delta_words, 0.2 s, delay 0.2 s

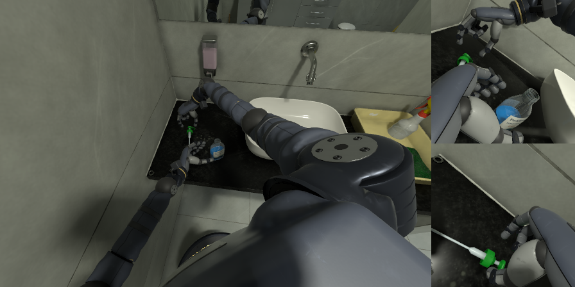R -136 633 559, 1 99 -14, -100 0 -7, 32, tips 15 14 124, 15 79 125, 6 43 74, -10 40 66, -21 39 60. L -39 599 379, 86 32 41, 43 0 -90, 72, tips 15 -3 125, 21 -90 126, 4 -90 125, -12 -91 122, -28 -92 108. Camera 1464, 0 82 57, 100 0 0

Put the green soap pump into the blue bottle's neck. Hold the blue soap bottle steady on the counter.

R down 43 near 3 tipaway 2 close 1t500501500i500500500m500500500r500500500l500500500 L right 28 down 27 away 29 tipnear 2 tipleft 3 open 1t500500500i500500500r500500500l500499500
